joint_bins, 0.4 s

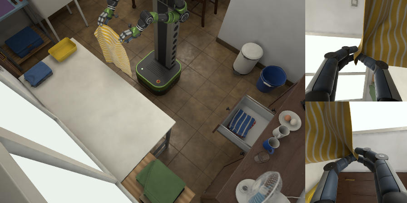R joints -15 -19 139 0 -75 0, 510 -103 691, 96 26 -9, 9 2 100, 0, tips 0 -4 142, 12 5 144, -12 6 145. L joints -12 -20 140 1 -75 -2, 510 119 690, 96 -25 -9, -9 3 -100, 0, tips 0 3 141, 12 -4 144, -12 -6 145. Torso joints 842. Base. Camera 1070 992 1827, -29 -31 -91, -68 73 -3

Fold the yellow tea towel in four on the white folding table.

126 135 111 128 102 130 0 128 128 128 128 128 128 128 128 128 131 135 111 129 101 124 0 128 128 128 128 128 128 128 128 128 128 128 128 128
